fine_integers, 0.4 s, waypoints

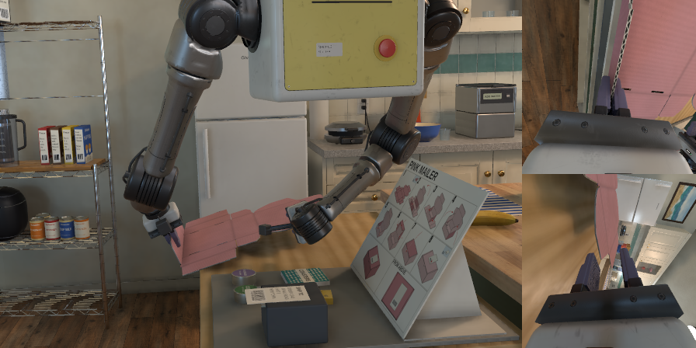R 353 -38 101, 97 -12 -20, 23 27 94, 34. L 532 256 30, 20 -41 -89, -17 -91 38, 3. Base. Camera -1168 486 506, 95 -27 -17, -28 -96 -3
35300,-3837,10070,11900,14140,8200,3443,53185,25630,3040,27078,-1756,3224,281,0,0,0

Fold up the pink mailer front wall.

35256,-3946,9974,11924,14149,8184,4593,53098,25459,2781,27110,-1774,3221,1,1,3,0
